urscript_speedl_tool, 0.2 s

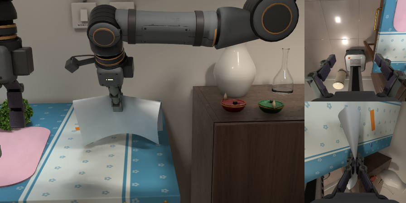R -86 263 882, 3 85 52, 5 -52 85, 1. L -218 212 527, 0 100 0, -4 0 100, 106. Camera 393, 0 28 96, 100 1 0

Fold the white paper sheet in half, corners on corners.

speedl(in_tool([0.023, -0.063, 0.077, -0.59, 0.01, 0.00]), a=5) # right
rq_move(255) # right
speedl(in_tool([0.000, 0.000, 0.000, 0.00, 0.00, 0.00]), a=5) # left
rq_move(0) # left
